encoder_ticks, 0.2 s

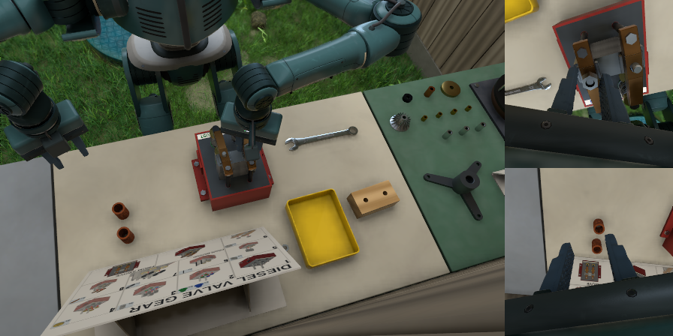R joints 92 67 -72 123 -78 106 -141, 356 -275 240, 0 -1 -100, -33 94 -1, 40. L joints 99 30 -91 110 -82 90 50, 399 76 190, 0 0 -100, -50 -87 0, 27. Torso joints 397. Base. Camera 754 -57 881, -40 17 -90, 28 96 5
3094,2812,1225,3453,1155,3254,442,40,3172,2391,1007,3295,1117,3074,2613,27,397,0,0,2048

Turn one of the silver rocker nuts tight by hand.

3094,2812,1225,3453,1154,3253,442,40,3191,2390,985,3296,1128,3056,2935,27,397,0,0,2048
